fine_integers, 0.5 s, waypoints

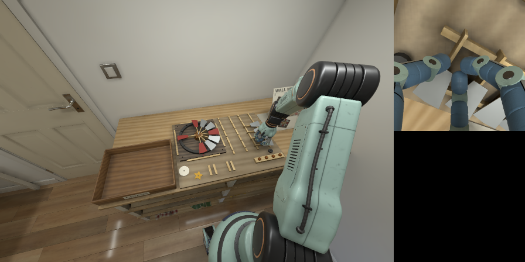R 432 -294 895, 0 0 -100, 100 0 0, 10, tips 0 -19 146, 9 5 147, -9 5 146. Base. Head -12 50. Camera 45 194 1561, 63 -13 -77, -21 -98 0
43198,-29449,89480,-22185,-22229,10,985,0,-1908,14609,852,467,14699,-854,514,14634,0,0,0,-2093,8727

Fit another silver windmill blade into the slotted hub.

43021,-29322,87277,-22219,-22287,142,983,0,-1911,14604,875,469,14701,-885,508,14618,-17,-7,0,-2092,8727
